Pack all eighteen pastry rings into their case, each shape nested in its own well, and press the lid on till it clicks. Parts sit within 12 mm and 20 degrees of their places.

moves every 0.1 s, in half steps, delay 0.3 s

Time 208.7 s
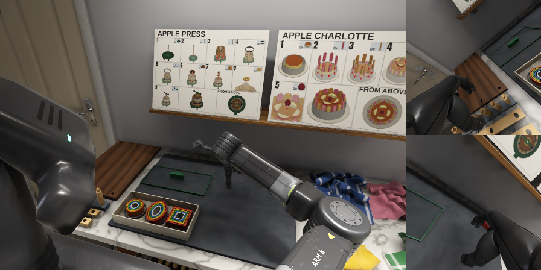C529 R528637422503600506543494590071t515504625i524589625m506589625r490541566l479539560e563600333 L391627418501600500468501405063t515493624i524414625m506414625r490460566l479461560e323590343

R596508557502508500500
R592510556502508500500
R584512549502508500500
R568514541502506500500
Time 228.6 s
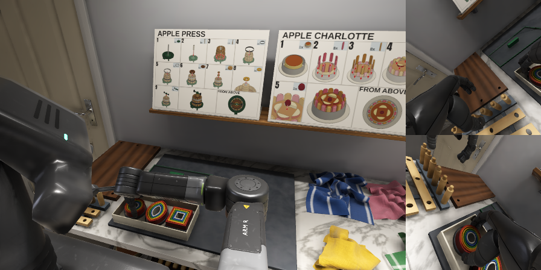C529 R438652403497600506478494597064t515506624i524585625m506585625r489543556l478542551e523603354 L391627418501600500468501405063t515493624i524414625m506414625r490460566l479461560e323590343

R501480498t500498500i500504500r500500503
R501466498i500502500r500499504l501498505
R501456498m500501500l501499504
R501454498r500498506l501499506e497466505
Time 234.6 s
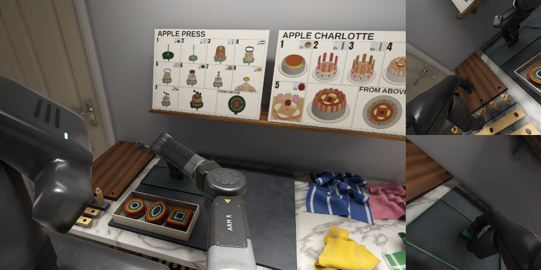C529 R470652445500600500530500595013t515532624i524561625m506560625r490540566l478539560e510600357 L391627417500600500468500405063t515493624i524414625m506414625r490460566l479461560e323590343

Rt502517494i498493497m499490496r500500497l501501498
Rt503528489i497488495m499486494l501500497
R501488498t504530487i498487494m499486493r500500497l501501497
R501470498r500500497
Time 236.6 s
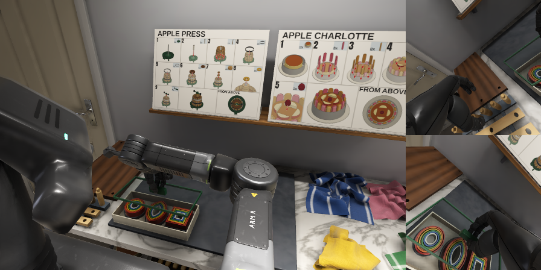C529 R458636402501600493530506595008t516535624i523559625m505557625r490542556l478542551e526593355 L391627417500600500468500405063t515493624i524414625m506414625r490460566l479461560e324590343

R501506498498500499500t502528488i498485494m501486493r499501500l500500499
hold
R501500498
hold
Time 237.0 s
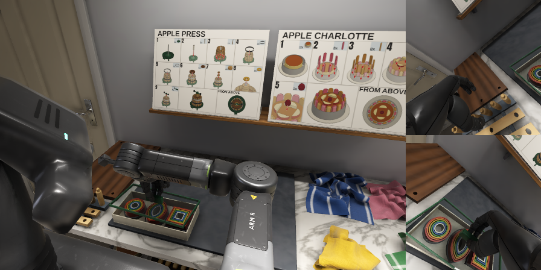C529 R457639398501600493530507595008t516535624i523559625m505557625r490542556l478542551e525594355 L391627417500600500468500405063t515493624i524414625m506414625r490460566l479461560e324590343

hold
hold
R500500498502498500500
R500504498505496495500
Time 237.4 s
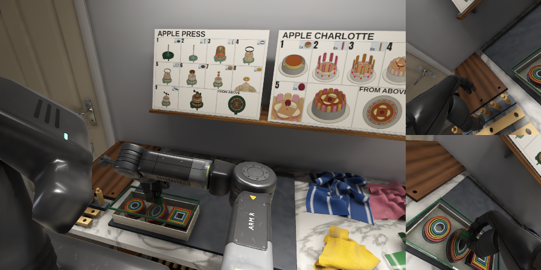C529 R457639398502600492530507595008t515535624i524558625m508558625r489543556l478542551e525594355 L391627417500600500468500405063t515493624i524414625m506414625r490460566l479461560e324590343

R500506498505494495500
R500506498
R501508498
R505506497
R509502496i497487495m498485492
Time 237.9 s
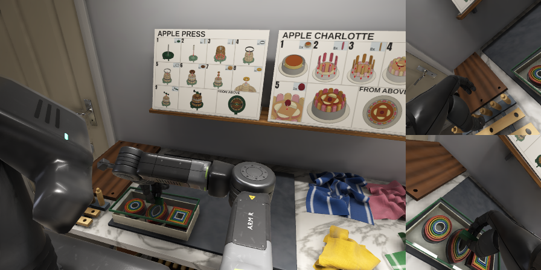C529 R457640399505600494527504596008t515535624i524558625m508558625r489543556l478542551e525595355 L391627417500600500468500405063t515493624i524414625m506414625r490460566l479461560e324590343

R511500495500500502500
R509504494501500506500
R504504493502500508500
R500502492
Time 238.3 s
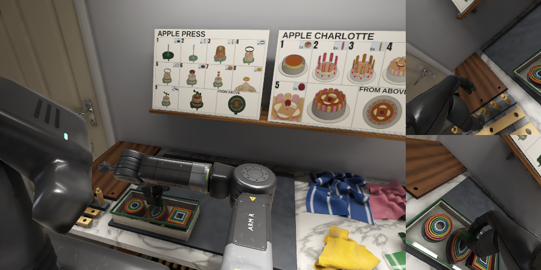C529 R458642398505600494527504596008t515535624i524558625m508558625r489543556l478542551e526595355 L391627417500600500468500405063t515493624i524414625m506414625r490460566l479461560e324590343

R498498490
R495498489504500499500e494494501
R498500490508500498500e494494501
R499502494507500496500e495496503
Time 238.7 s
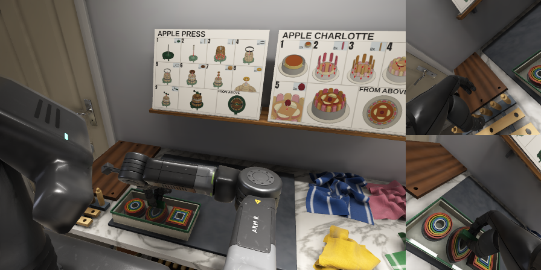C529 R458643397501600495527505596008t516535624i523558625m509557625r489543556l478542551e528597354 L391627417500600500468500405063t515493624i524414625m506414625r490460566l479461560e324590343

R499504494507500496500
R500502498506500499500
R501500498
hold
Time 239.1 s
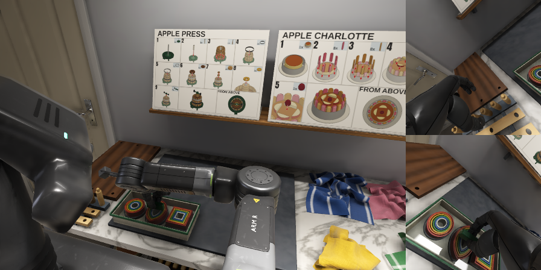C529 R458644396503600500527500596008t516535624i523558625m509557625r489543556l478542551e527597354 L391627417500600500468500405063t515493624i524414625m506414625r490460566l479461560e324591343

hold
hold
R501502498m496484491
R501506498
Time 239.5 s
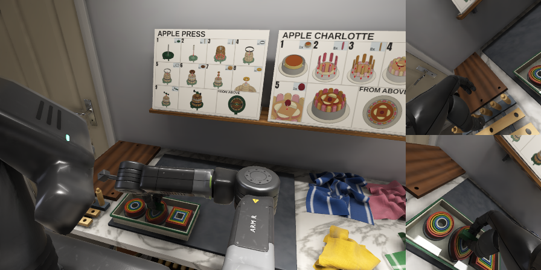C529 R458645396503600501527498596008t516535624i523558625m509557625r489543556l478542551e528597354 L391627417500600500468500405063t515493624i524414625m506414625r490460566l479461560e324590343

R501510498
R503514497i499487495m500485492
R503516497
R503520497 L502498500
hold
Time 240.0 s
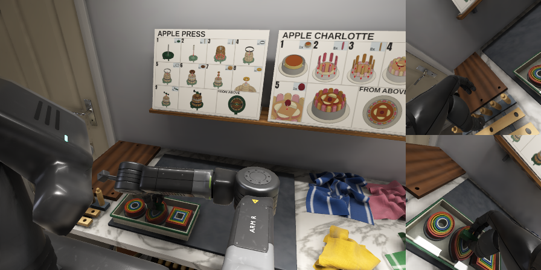C529 R457645396503600502527497596008t514535624i523558625m505557625r489543556l478542551e527597354 L391627417500600500468501405063t515493624i524414625m506414625r490460566l479461560e324590343

Rt503529487i497487494m498486493
hold
hold
R501510498
R501504498
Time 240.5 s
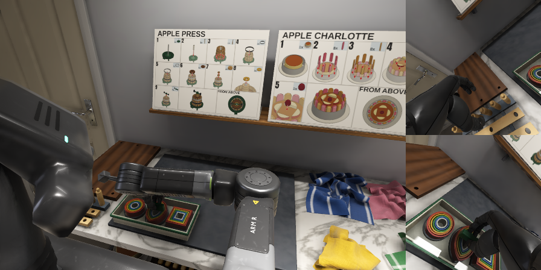C529 R458645396503600502527497596008t515535624i524558625m507557625r489543556l478542551e527597354 L391627417500600501468501405063t515493624i524414625m506414625r490460566l479461560e323590343

R501498498
R501494498
R501494498
R501492498
hold
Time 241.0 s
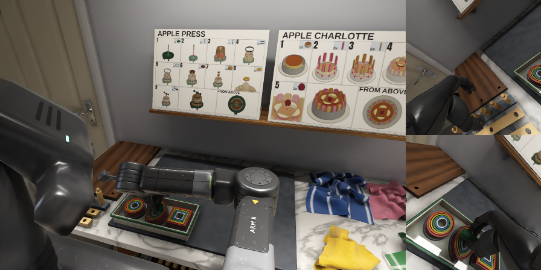C529 R458645396503600501527498596008t516535624i524558625m507558625r489543556l478542551e527597354 L391627417500600500468500405063t515493624i524414625m506414625r490460566l479461560e323591343

hold
R501494498t501515495i498493498m499492497
R501496498t500501500i500500501m500499500
Rt500499500i500501500m500501500
R501500498t500499499i500501499m500502499
Rt500499499i500502499m500502499
Rt500498500i500503500m500502500
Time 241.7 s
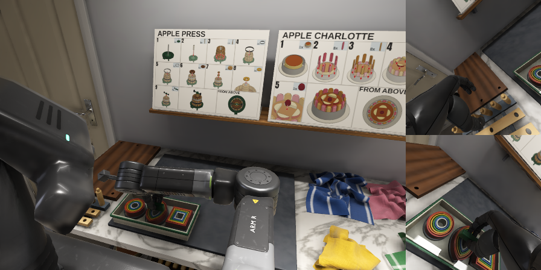C529 R458645396503600502527498596012t516533624i524560626m507559626r489543556l478542551e528597354 L391627417500600500468501405063t515493624i524414625m506414625r490460566l479461560e324590343

Rt500495500i500506500m500506500r500498503l501499503
R501496498i500504500m499505500r500499503
R501484498t499497500r500498507l501498506
R501466498l500499503
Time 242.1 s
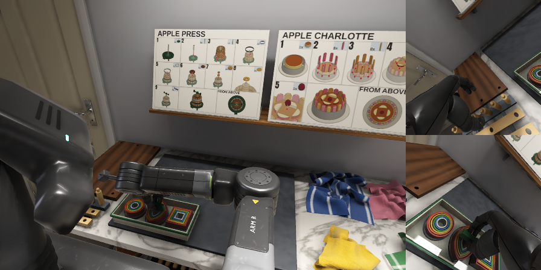C529 R458645396503600502527498596018t516530624i524563625m507563625r489543557l478541551e528597354 L391627417500600500468500405063t515493624i524414625m506414625r490460566l479461560e324590343

R499448496i499500501r500500503e496468501
R499434494r500500502l500500502e492458502
R497420488r500500502e494438501
R497416480e496424499
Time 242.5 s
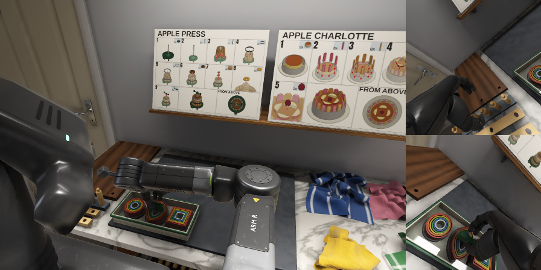C529 R458640396503600502527498596023t515527624i524566625m506566625r490541563l478539556e528596354 L391627417500600500468500405063t515493624i524414625m506414625r490460566l479461560e324590343

R494414475r500500501l501500502e496412493
R493420473r500499501e493406487
R494434475e490418484
R497454478e495452489
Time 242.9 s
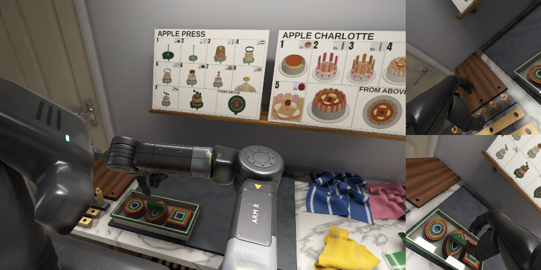C529 R456622393503600502527498596024t515527624i523566626m506566625r490541565l478539558e527579353 L391627417500600500468500405063t515493624i524414625m506414625r490460566l479461560e324591343

R499478488500500500500e497478495
Re496494499
R502498500
hold
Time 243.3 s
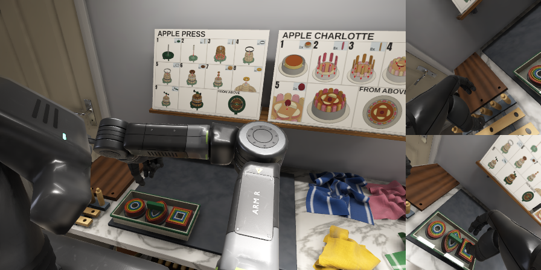C529 R455612389503600502527497596024t515527624i523566626m506566625r490540566l479539559e526567351 L391627417500600500468501405063t515493624i524414625m506414625r490460566l479461560e323590343

hold
hold
hold
hold
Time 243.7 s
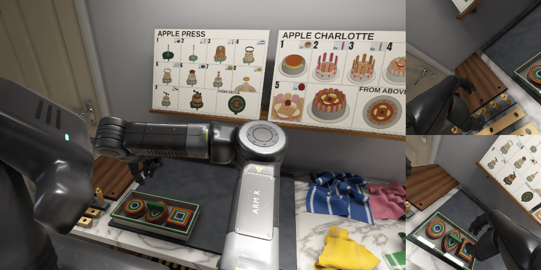C529 R455612389503600502527497596024t515527624i523566626m506566625r490540566l479539559e526567351 L391627417500600500468500405063t515493624i524414625m506414625r490460566l479461560e324590343

hold
hold
hold
hold
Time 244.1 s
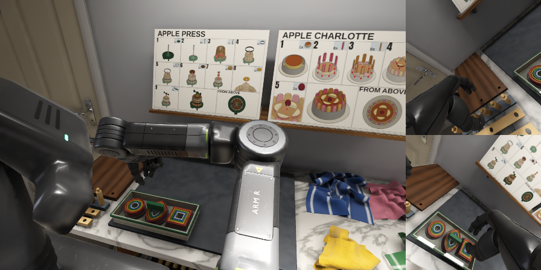C529 R455612389503600502527497596024t515527624i523566626m506566625r490540566l479539559e526567351 L391627417500600500468500405063t515493624i524414625m506414625r490460566l479461560e324590343

hold
hold
hold
hold
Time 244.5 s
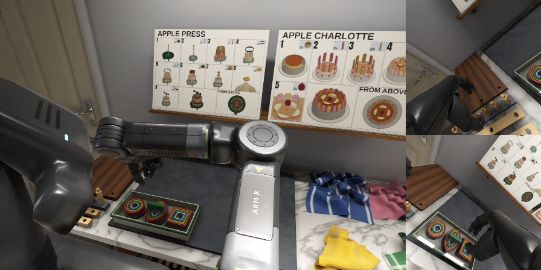C529 R455612389503600502527497596024t515527624i523566626m506566625r490540566l479539559e526567351 L391627417500600500468500405063t515493624i524414625m506414625r490460566l479461560e323590343

done
